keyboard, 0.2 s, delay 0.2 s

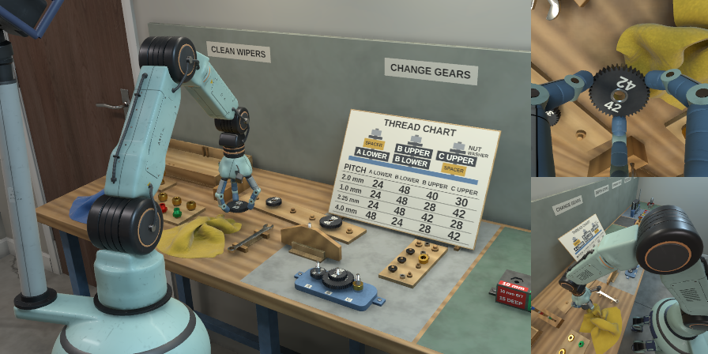R -135 804 1642, -3 100 -1, -94 -2 34, 60, tips 0 -39 147, 33 19 146, -33 19 147. Base. Camera 863, -3 40 91, 100 7 0

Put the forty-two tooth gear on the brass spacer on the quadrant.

> d7 r27 s9 q1 x15
